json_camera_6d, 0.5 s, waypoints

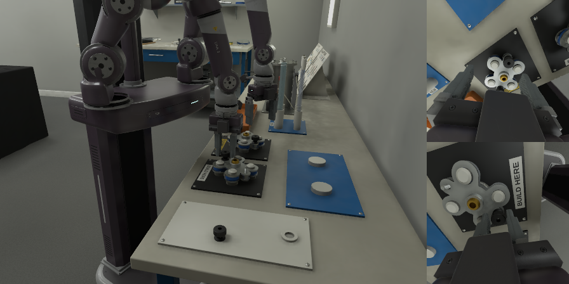R 38 31 967, 0 93 37, -96 -10 25, 35. L 168 -83 1099, -1 93 37, -85 19 -49, 94. Base. Camera 447, 1 -93 -37
{"right": {"position": [0.038, 0.031, 0.967], "rotation": [-0.274, 0.355, -0.894, -0.962, -0.104, 0.253], "gripper": 0.035}, "left": {"position": [0.168, -0.083, 1.099], "rotation": [0.524, 0.319, -0.789, -0.851, 0.186, -0.490], "gripper": 0.094}, "base": [0.000, 0.000, 0.000]}

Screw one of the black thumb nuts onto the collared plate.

{"right": {"position": [0.038, 0.031, 0.967], "rotation": [0.796, 0.229, -0.560, -0.605, 0.293, -0.740], "gripper": 0.035}, "left": {"position": [0.168, -0.083, 1.100], "rotation": [0.530, 0.321, -0.785, -0.848, 0.192, -0.494], "gripper": 0.094}, "base": [0.000, 0.000, 0.000]}
